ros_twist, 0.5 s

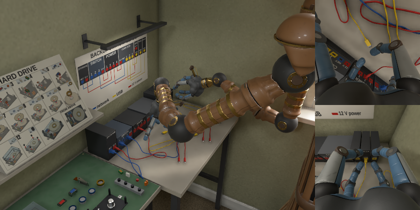R 763 -307 169, 90 0 -44, -31 -70 -64, 42, tips 0 -31 179, 32 0 179, 0 31 179, -31 0 179. L 729 -47 64, 10 -18 -98, -99 9 -11, 27, tips 0 24 163, 146 0 158, 0 -23 163, -146 0 158. Base. Camera -11 1209 1011, 45 -74 -49, -85 -52 0

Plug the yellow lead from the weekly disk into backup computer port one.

right_twist: {linear: {x: 0.000, y: 0.001, z: 0.000}, angular: {x: 0.00, y: 0.00, z: 0.00}}
right_gripper: {position: 0.042}
right_thumb: {thumb_x: 0.000, thumb_y: 0.000, thumb_z: 0.000}
right_index: {index_x: 0.000, index_y: 0.000, index_z: 0.000}
right_middle: {middle_x: 0.000, middle_y: 0.000, middle_z: 0.000}
right_ring: {ring_x: 0.000, ring_y: 0.000, ring_z: 0.000}
left_twist: {linear: {x: -0.007, y: -0.024, z: -0.068}, angular: {x: 0.15, y: 0.13, z: -0.31}}
left_gripper: {position: 0.027}
left_thumb: {thumb_x: 0.000, thumb_y: 0.000, thumb_z: 0.000}
left_index: {index_x: 0.000, index_y: 0.000, index_z: 0.000}
left_middle: {middle_x: 0.000, middle_y: 0.000, middle_z: 0.000}
left_ring: {ring_x: 0.000, ring_y: 0.000, ring_z: 0.000}
cmd_vel: {linear: {x: 0.000, y: 0.000}, angular: {z: 0.000}}
